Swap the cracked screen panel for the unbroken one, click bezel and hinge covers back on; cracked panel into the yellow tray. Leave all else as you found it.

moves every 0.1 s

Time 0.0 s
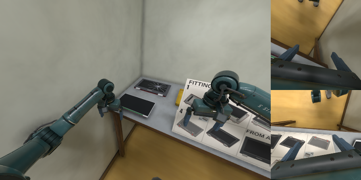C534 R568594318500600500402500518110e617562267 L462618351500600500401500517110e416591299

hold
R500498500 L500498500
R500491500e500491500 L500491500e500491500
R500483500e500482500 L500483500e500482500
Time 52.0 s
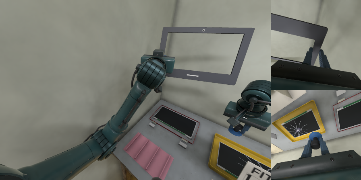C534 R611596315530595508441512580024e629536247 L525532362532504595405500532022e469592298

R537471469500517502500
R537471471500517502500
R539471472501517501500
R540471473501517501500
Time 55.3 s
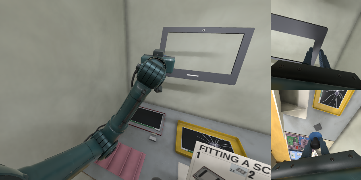C534 R648579288527596494495507600024e633541219 L525532362532504595405500532022e469592298

R519545482502514500500
R521548483502515500500
R521549486501515499500
R522550488501515499500
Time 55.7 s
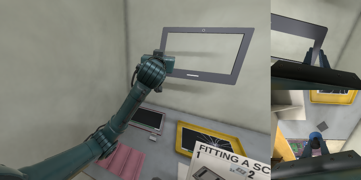C534 R656597282526596491514506599024e633545213 L525532362532504595405500532022e469592298

R522549492502515499500
R522550496502516499500
R522550504502516499500
R522549510502515499500
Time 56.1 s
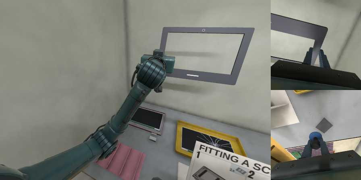C534 R667621281525596486540503592024e633546218 L525532362532504595405500532022e469592298

R522548515502514498500e500501544 Le500500500
R521547517502513498500
R519542517502512498500
R514539512501510499500
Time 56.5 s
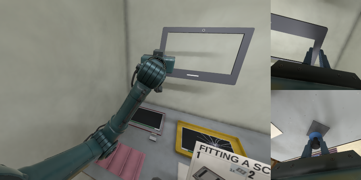C534 R674639286524596483555501584024e632549237 L525532362532504595405500532022e469592298

R507526508
R502513504
R500505502
R499503501500500500521
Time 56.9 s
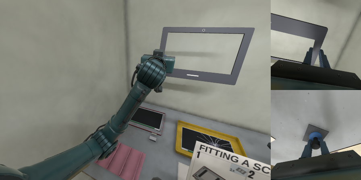C534 R677646288524595483558500581024e630553244 L525532362532504595405500532022e469592299

hold
hold
hold
hold
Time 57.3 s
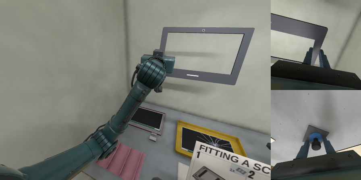C534 R676646288524595482558500581045e630553244 L525532362532504595405500532022e469592298

hold
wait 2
R500492500 L496511503497500501500
R498484502 L491524506493500502500
R488479507500496501500 L484538510489500504500
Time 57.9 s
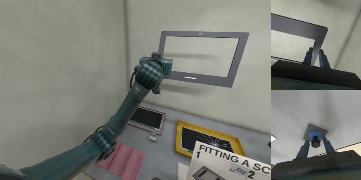C534 R676643288524595483558500581045e630552243 L523536363532509594405500532022e467594298

R477478514499491503510 L480548513486500505500
R465484522498487504500 L479552514485501505500
R456491527497484505500 L479553513485501506500
R451496530497482505500 L478554513485501506500
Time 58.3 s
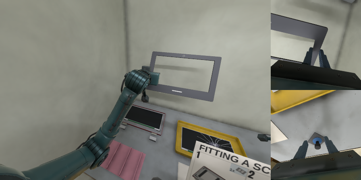C534 R662636297522596484543505590055e631548242 L515558369531531590406499533022e460600294

R451498529498483506500e495494518 L478553513485500505500
R452499529498483506500 L479553513484500505500
R451500529498482505500 L479552512484501506500
R451501528499482505500 L479552512485501506500
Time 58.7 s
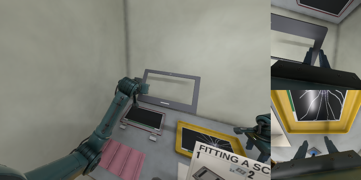C534 R641636309518597487517510598055e628547251 L505581374529553580406499534022e453604292

R450500527499482505500 L478552512485501505500
R450500525499482505500 L478551511485501505500
R449500523499482505500 L478551511485501505500
R447500523499482505500 L478552512485501506500
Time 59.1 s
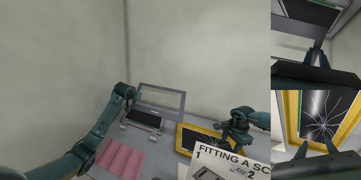C534 R619636320514598490489512599055e623548261 L496603379525572565407500536022e448605291

R447500521499482504500e484500526 L479551511485501506500
R447500519500482504500e483498525 L478550511485501505500
R446499518500481505500 L478551511485501505500
R446500517500482505500 L478549511485501505500
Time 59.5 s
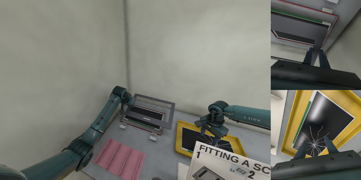C534 R599636328512599492466512593055e616548271 L487623383520585549407501537022e445603294

R446501516500482504500 L479548510486501505500
R445500515500481504500 L483538508489500504500
R446499512500482504500 L489525505493500502500
R444499511501482504500 L494513502496500501500
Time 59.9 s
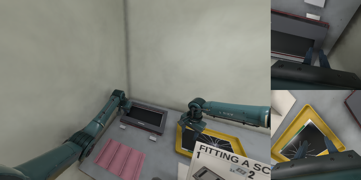C534 R573636335507600494438509578055e606550281 L479642387515594531408502538022e446597300

R445500511501482503500 L497506501498500501500
R443500511501481503500e468502522
R444500510501482503500
R446499510502482503500
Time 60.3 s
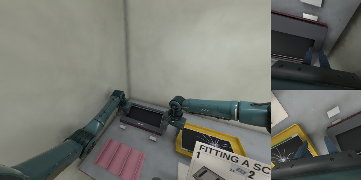C534 R549636340504600497419505558055e593551290 L478644388514595530408502538022e447596300

R446500509502482503500
R457500507501486503500
R470500505501490502500
R484500503501495501500
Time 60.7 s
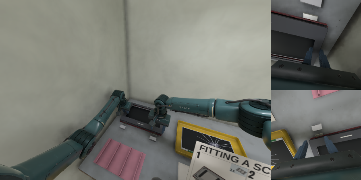C534 R530636343501600499408501540055e581554295 L478644388514595530407502538022e447596300

R492500502501498501500
hold
R499500500
hold
hold
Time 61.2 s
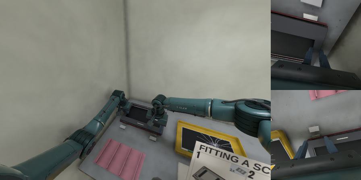C534 R528636343500600500408500538055e579554296 L478644388514595530408502538022e447597300

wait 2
L500499501
L501498502e510501498
Le518503495
L501500499e519504494
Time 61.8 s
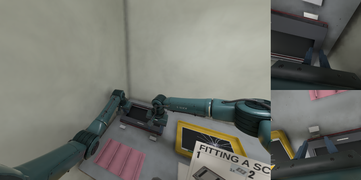C534 R528636343500600500408500538055e579554296 L479643388514595529408502538022e450597300

L500501499e514503495
L500501499e507501497
L500501499e502500499
hold
hold
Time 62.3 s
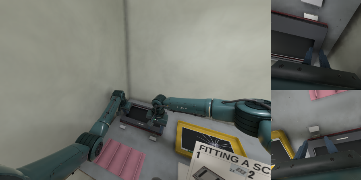C534 R528636343500600500408500538055e579554296 L479644388514595529408502538022e454598298

L499500500
L498501500
R500500501 L497502499499499500500
R502504508 L497505499
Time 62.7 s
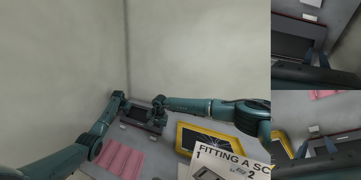C534 R528636344500600500408500538055e579554296 L478644387513595529407502537022e454598298

R503509516 L498507500
R503517521 L500507500500500499500
R503523521 L500505500
R502523513
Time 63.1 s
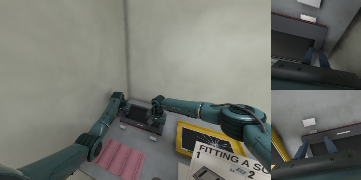C534 R529644352500600500408500538055e573560297 L477647387514595529407502537022e453598298

R501518505
R501512501 L500503500
R501506500 L500505500
hold
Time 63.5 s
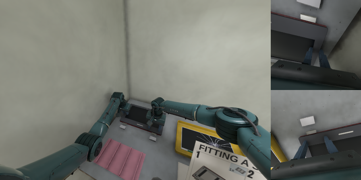C534 R530647353500600500408500538055e570563297 L477647388514595529407502537022e453598299

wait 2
L500503500500500500518
L500501500
hold
R500505500 L501499501
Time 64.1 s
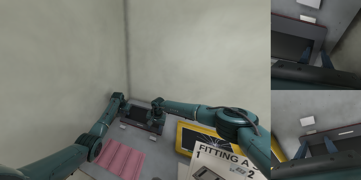C534 R530647353500600500408500538055e570563297 L477647387514595529407502537040e453598298

R500500500 L501496500
R500494498 L500492498
R498488493 L498489485498500501500
R496484486500500500500 L497486471497500502516
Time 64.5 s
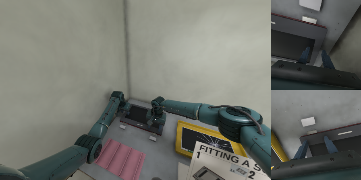C534 R529644351500600500408500538055e572561296 L477644385514595528407502537040e453600296

R493486476 L496489458495500503500
R492489469 L494492452494500504500
R492493470 L494494450494500504500
R493495476500501500500 L495495454494500503500
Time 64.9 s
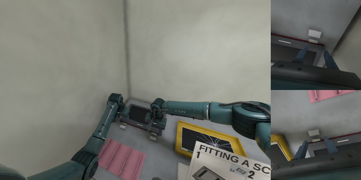C534 R526640341500600500408500538055e579556296 L475640368510597523407501537056e451610285

R495498484 L496497465495501502500
R498499490e501495501 L497498478
R499500495 L498499488498500501500
R499500497 L499500494
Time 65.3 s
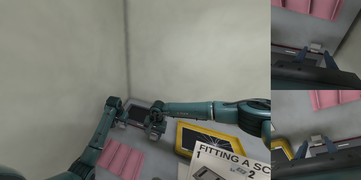C534 R525638335500600500408500539055e581553295 L474638355507598517407500538056e450613279

hold
R500500500 L501500499
hold
L500500500
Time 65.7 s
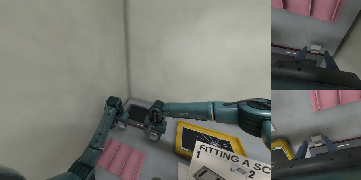C534 R524638334500600500408500539055e581553295 L474638354507598517407500538056e450613279

hold
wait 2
R500508500 L500508500
R499516499 L500516500
R500520499 L500520500
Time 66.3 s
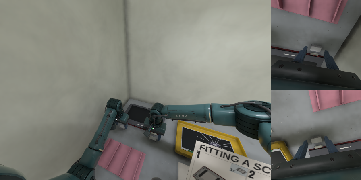C534 R524643334500600500408500539055e580555295 L474642354507598517407500537056e450614278

R500519500500501500500 L500520500500501500500
R500515500 L500515500
R500509501 L500509500
R500504500 L500504500
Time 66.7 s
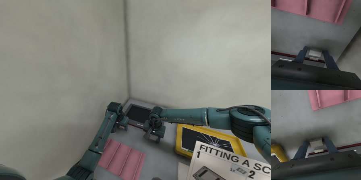C534 R524648334500600500408500540055e579559295 L474648354507598517408500538056e449615276

R500502500
R500501500
R500501500500500500474 L500500500500500500474
hold
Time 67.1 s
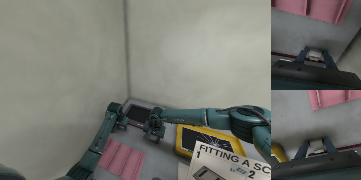C534 R524649334500600500408500540053e578560295 L474648354507598517408500538052e449615276

hold
hold
hold
hold
R500499500
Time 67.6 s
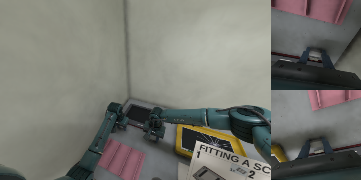C534 R524649334500600500408500539039e578560295 L474648354507598517408500538039e449615276

R500494500 L500495501
R501489502 L500489502
R504485510 L503484508500499500500
R507484518500499500500 L506483516
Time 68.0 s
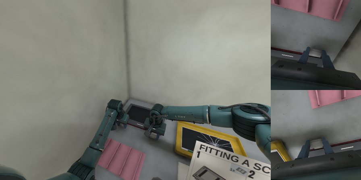C534 R525645336500600500408500540039e579557295 L475644356507598517407500538039e450614278

R507488520 L507488518
R506494515500499500500 L507495515500499500500
R504498509 L505499510
R502499505500499500500 L502500505
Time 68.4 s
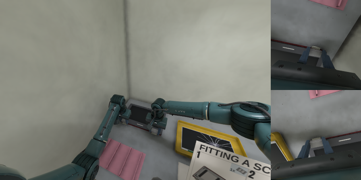C534 R528641343500600500408500538039e578556296 L477641362507598516407500537039e452610285

hold
R500500501
hold
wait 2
R500508499 L500507500
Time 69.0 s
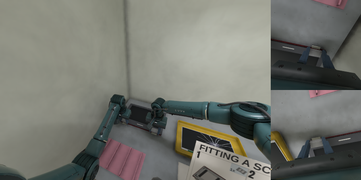C534 R528641343500600500407500538039e578557296 L477641362507598517407500537039e452609285

R500515499 L499514499
R500517500 L499517499
R500514500 L500514500
R499510500 L500509500
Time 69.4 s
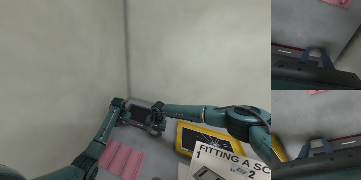C534 R528647343500600500407500538039e576560296 L477647362507598517407500537039e452610283

R500505501 L500505500
R500504501 L500504500
R501505501 L501505501
L501505502
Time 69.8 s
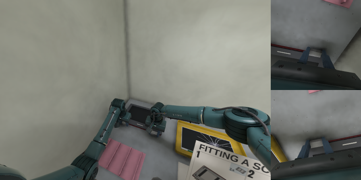C534 R528648343500600500407500538039e576561296 L477648363507598517407500537039e452611284

hold
hold
hold
R500501501 L500501501
hold
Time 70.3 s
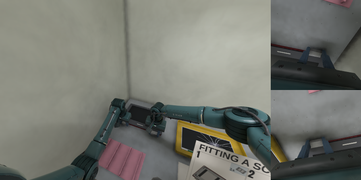C534 R528648343500600500407500538039e576561296 L477648363507598517407500537039e452610283

hold
hold
R500500500 L500500500
hold
hold
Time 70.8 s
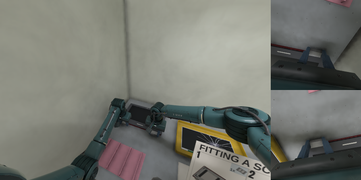C534 R528648343500600500407500538039e576561296 L477648362507598517407500537039e452610283

hold
hold
R500500500500500500517 L500500500500500500517
hold
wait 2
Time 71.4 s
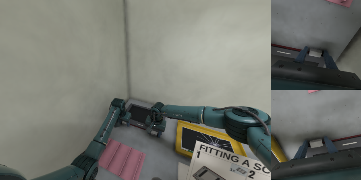C534 R528648343500600500407500538056e576561296 L477648362507598517407500537056e452610283

hold
hold
R500498500 L500498500
R500493500 L500493500
R501483498 L503482499502500499500
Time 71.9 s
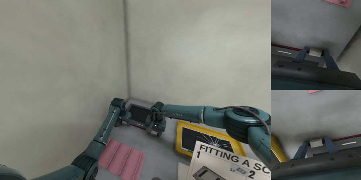C534 R528647343500600500407500538056e576560296 L477646362507598517407500537056e452610284

R502470495 L507469497506500498500
R502462493 L510463495509500497500
R502463491 L511463494510500496500
R502472492 L509471495509500496500
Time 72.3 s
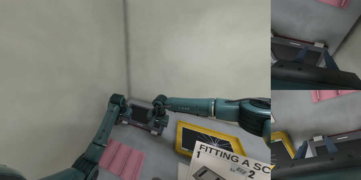C534 R529633340500600500407500538056e582551295 L481632361511595528407500537056e453612281

R501482495 L506482497506500497500
R500489497 L504490499503500498500
R500495498 L502495500
R500498499 L501498500501500500500
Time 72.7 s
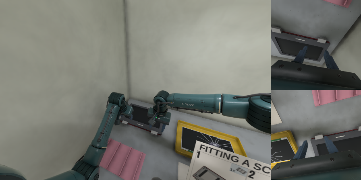C534 R529627339500600500407500538056e584548295 L483626360514593534407500537056e453612280

hold
R500500500
hold
hold
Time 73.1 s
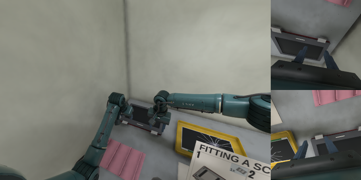C534 R529627339500600500407500538056e584548294 L483626360514593535407500537056e453613280

hold
hold
hold
hold
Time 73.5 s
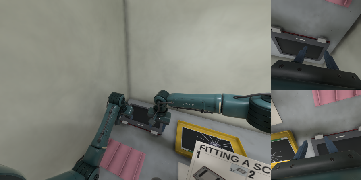C534 R529627339500600500407500538056e584548294 L483626360513593535407500537056e453613280

done
